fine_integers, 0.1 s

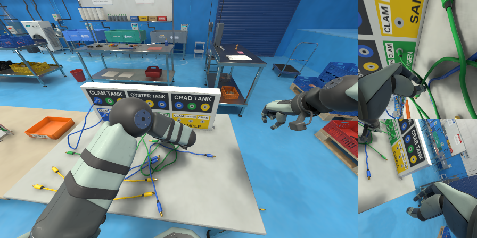R 479 -275 1075, 8 -19 -98, 91 42 -1, 10, tips 13 23 105, 13 56 105, 5 37 63, -8 34 55. L 536 167 840, -10 57 -82, -97 -23 -4, 0, tips 12 -31 105, 14 -45 106, 5 -38 53, -8 -36 46. Base. Head 7 41. Camera 138 8 1369, 74 9 -66, 12 -99 0
47868,-27540,107538,15930,25044,-1695,1009,1283,2343,10451,1289,5574,10505,493,3651,6270,-844,3384,5525,53552,16662,84009,-20979,16337,6269,0,1247,-3115,10512,1366,-4544,10610,534,-3800,5252,-832,-3593,4646,0,0,0,1156,7230

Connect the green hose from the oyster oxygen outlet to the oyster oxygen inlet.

47847,-27537,107551,15932,25043,-1688,976,1288,2335,10453,1323,5519,10581,487,3644,6272,-843,3376,5566,53542,16675,85669,-20410,16696,6195,0,1553,-5650,9397,1853,-2000,9317,534,-3751,5310,-830,-3596,4638,8,-2,-1,1156,7230
